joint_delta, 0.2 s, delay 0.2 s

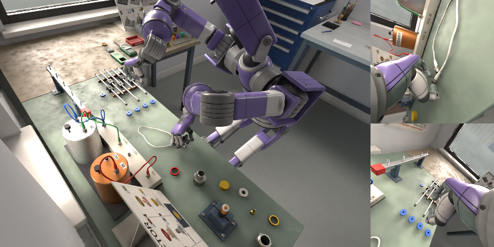R joints 159 45 -116 115 -99 102 -53, 515 -239 162, 0 0 -100, 44 -90 0, 13, tips 17 27 106, 17 67 108, 6 44 74, -10 41 66. L joints 138 2 -121 121 73 -105 117, 404 62 9, -10 55 -83, -98 -18 0, 13, tips 17 -27 106, 17 -67 107, 7 -44 74, -10 -40 66. Torso joints 273. Base. Camera 713 503 720, -38 -57 -73, -88 45 11

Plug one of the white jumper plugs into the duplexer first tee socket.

R500500500500500500500501t500500500i500500500m500500500r500500500 L488495490492487505501500i500501501m500500500r500500499
